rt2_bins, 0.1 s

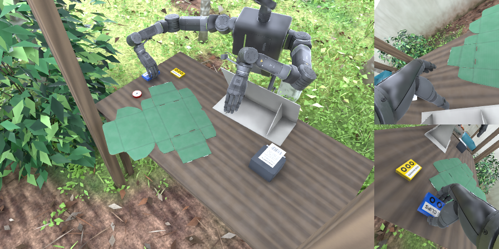R 416 -540 844, -1 0 -100, 28 96 0, 53, tips 16 12 124, 21 81 125, 4 81 125, -12 80 122, -28 77 109. L 604 27 1012, 0 0 -100, -100 0 0, 96, tips 15 12 123, 21 -106 124, 4 -106 125, -13 -107 122, -28 -104 102. Base. Camera 1471 230 1898, -57 -28 -77, -44 90 -1

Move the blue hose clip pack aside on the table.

0 128 127 124 128 128 128 153 128 128 128 128 128 128 128 128 128 128 128 128 128 128 128 128 128 128 128 128 128 0 128 128 128 128 128 128 128 128 128 128 128 128 128 128 128 128 128 128
